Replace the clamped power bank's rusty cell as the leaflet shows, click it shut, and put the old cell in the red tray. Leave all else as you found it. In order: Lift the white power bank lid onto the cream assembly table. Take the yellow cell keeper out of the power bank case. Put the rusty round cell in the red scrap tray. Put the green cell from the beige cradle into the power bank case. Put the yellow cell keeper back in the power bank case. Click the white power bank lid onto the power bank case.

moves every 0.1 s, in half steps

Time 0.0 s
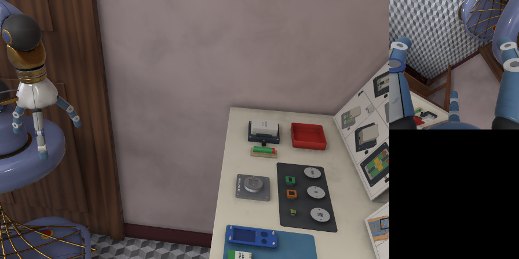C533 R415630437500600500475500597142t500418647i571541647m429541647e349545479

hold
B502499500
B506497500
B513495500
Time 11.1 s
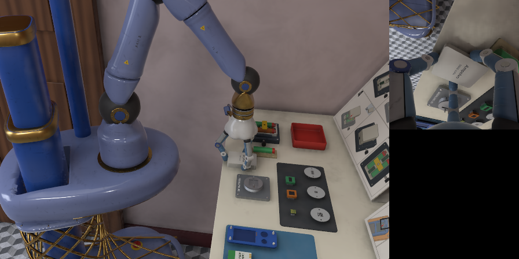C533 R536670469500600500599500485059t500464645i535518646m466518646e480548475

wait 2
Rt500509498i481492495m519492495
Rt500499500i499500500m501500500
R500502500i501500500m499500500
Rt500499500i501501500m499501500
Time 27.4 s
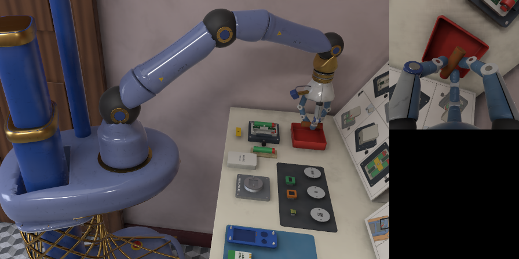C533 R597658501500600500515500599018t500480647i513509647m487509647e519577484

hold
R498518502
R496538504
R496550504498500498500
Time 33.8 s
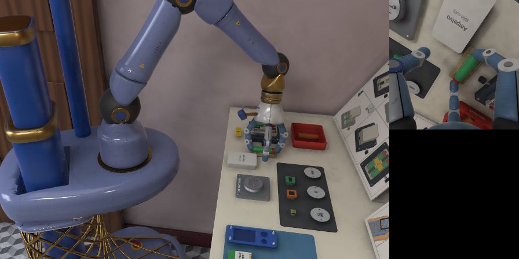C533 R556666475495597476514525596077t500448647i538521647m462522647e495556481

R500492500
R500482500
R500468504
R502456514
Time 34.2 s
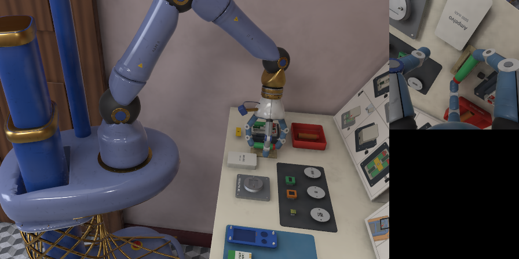C533 R556661475496597476514525596077t500448647i538521647m462522647e493554480

R507462544
R512478574
R512492584
R510500578
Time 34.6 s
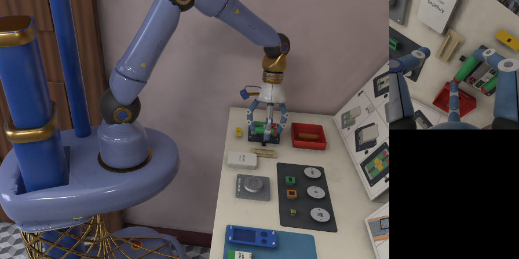C533 R559657490495597475514525596077t500448647i538521647m462522647e493555484

R509502560
R507504542
R504502520
R500502508
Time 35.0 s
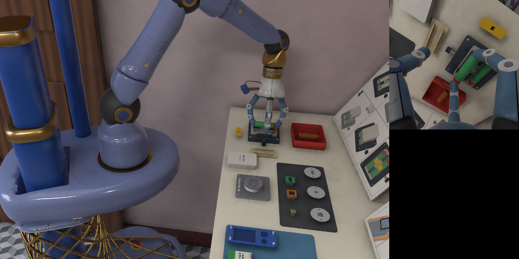C533 R560658498495597475514525596077t500448647i538521647m462522647e496557488

hold
hold
R500508500500500498500
R500516500
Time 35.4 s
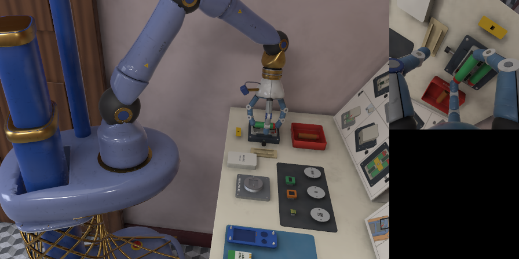C533 R560659498496597476514525596077t500448647i538521647m462522647e496557488

R500518500500500498500
R500514500
R498510500
R500508500
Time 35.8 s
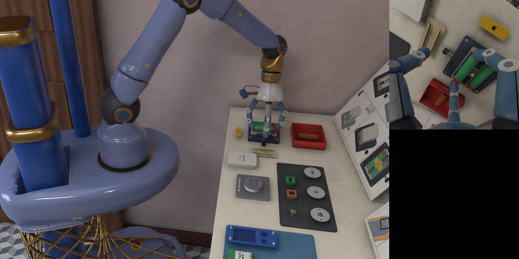C533 R560662498497597476514525596077t500448647i538521646m462522647e497558489

R500508498i493500499
Rm511499499
Rm510499499
hold
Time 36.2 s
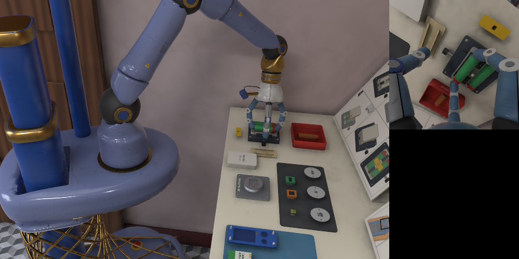C533 R560662498497597476514524596077t500448647i538521646m462522647e497558488

Ri504502500m496502500
R500506500i507504501m493504500
Ri510506500m492505499
Rm496503499
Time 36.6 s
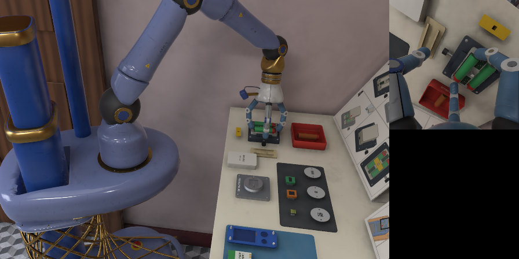C533 R560662498496597476514524596084t500448647i541522645m456525647e497558488

Ri507505501m501499500
Ri499500501m503498500
Ri496498501
Ri495498500m502499500
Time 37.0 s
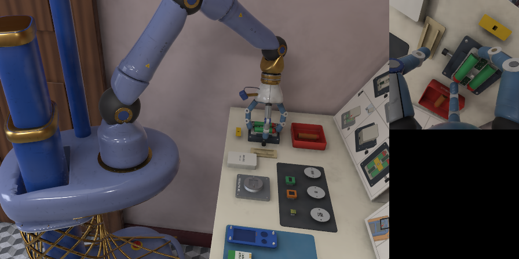C533 R560663498497597476514525596087t500448647i546526646m457525646e497558489

hold
hold
R500484500t500503500i499500500m500500501
R496470500t500508500m500500501
R480474504502500500500t500512500m500501500
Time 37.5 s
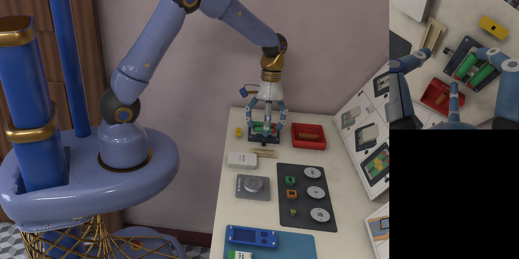C533 R559660498497597476514525596083t500451647i543525646m457525647e496557488

R464488507504500500500t500512500m500500499
R450498509508500498500t500512500
R442500509514500498500t500512500
R442498509518500498500t500512500
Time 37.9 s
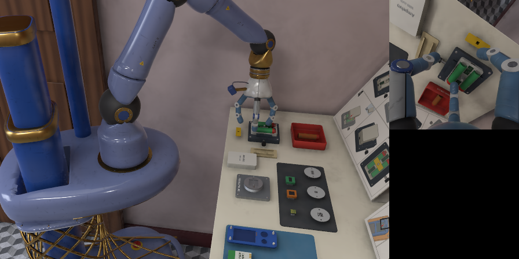C533 R550659500498598482515518597072t500467647i543525646m457525646e487552485

R450500509522500498500t500501499i496498500m504498500
R460506507522500498500t500504498i488493499m512493499
R468512503518500498500t500505500i496498500m504498500
R480516502512500500500t500503501i495497501m505497501
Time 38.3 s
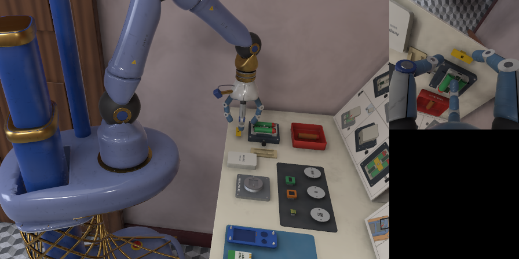C533 R541659502500600495515505599059t500472645i536521646m463521646e479549481

R490516500508500500500t500502501i493496501m507496501
R498510500t500501500i490494500m510494500
Ri489494500m511494500
Rt500501500i490494500m510494500
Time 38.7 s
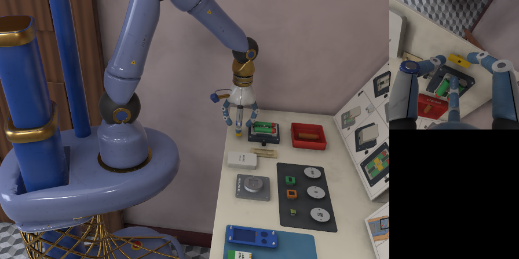C533 R539662502500600500515500599042t500476646i527516647m473516647e479548480

R500500500t500507498i493496498m507496498
Rt500501500i498499500m501499500
R500502500t500501500i498499499m502499499
R502514502500498500500t500504498i491495497m509495497
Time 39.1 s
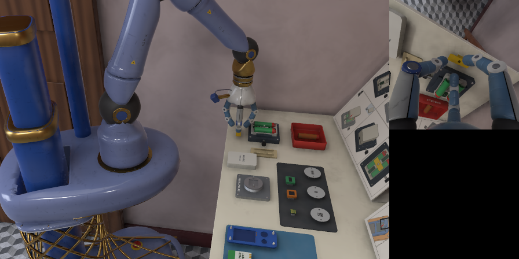C533 R539662502500600500515500599031t500479646i522513646m478513646e479549480

R502526504502496500500t500498501i499499501m501500501
R502532504502494502500t500501500i499499500m501499500
R502530502t500496502i503502502m497502502
R502522500500498500500
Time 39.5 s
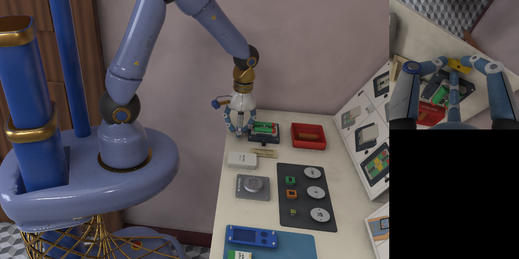C533 R540668503499600501512500599027t500479646i519511646m481511646e484550481

R500510500
R500504498t500499500
Rm497500501
R500502500
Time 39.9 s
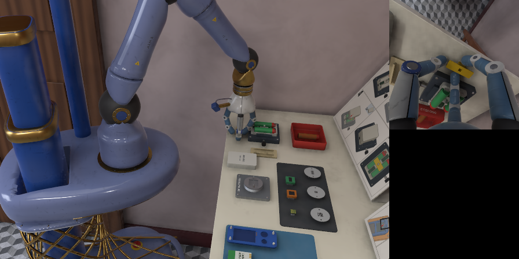C533 R540670503500600501511500599029t500477647i520512647m482512646e484551481

Rm496499501
hold
Ri498498500m500499500
Rm502497500
Ri498498500
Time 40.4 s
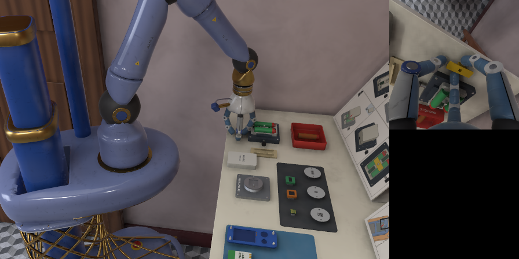C533 R540670503500600501511499599027t500477647i518510647m483511646e484551482

Ri497499500m501496500
Ri497499500m502497500
Ri497499500m503499500
Ri497498500
